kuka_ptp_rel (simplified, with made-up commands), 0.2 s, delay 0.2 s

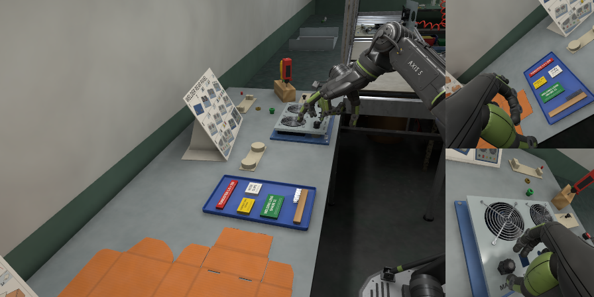R joints 79 53 -83 113 48 -100 102, 495 -283 105, -1 1 -100, 69 -72 -1, 36, tips 14 21 124, 24 72 125, 6 72 125, -10 40 66, -21 40 59. L joints 126 69 -89 123 90 -90 54, 403 266 329, -1 -1 -100, -100 1 1, 61, tips 14 -6 125, 19 -31 88, 4 -132 119, -9 -33 68, -19 -34 62. Torso joints 427. Base. Camera 373 1095 690, 33 -82 -47, -94 -34 -7

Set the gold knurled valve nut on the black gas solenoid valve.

R: PTP_REL {A1 0.52, A2 0.74, A3 -0.13, A4 -6.48, A5 -0.63, A6 4.53, A7 -5.58}
R: GRIP(41.9)
L: PTP_REL {A1 -0.23, A2 0.15, A3 -0.15, A4 0.27, A5 -0.26, A6 0.25, A7 0.12}
L: GRIP(60.9)
SET_torso({t1 2.3})
